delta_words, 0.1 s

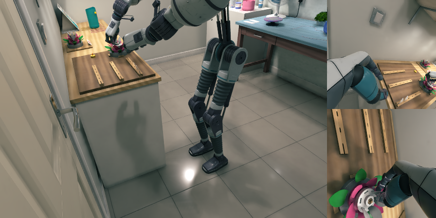R -408 467 1626, -24 81 53, -58 31 -75, 1, tips 22 46 153, 34 67 155, 9 67 154. L -148 318 995, -10 57 82, 96 -14 22, 16, tips 22 -32 153, 23 -83 155, 9 -55 92. Base. Camera 1398, -4 56 83, 100 7 0

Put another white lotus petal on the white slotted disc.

R open 7t500495500i500505500m500505500 L tipaway 0 open 1t500500500i500500501m500500500 B500500500
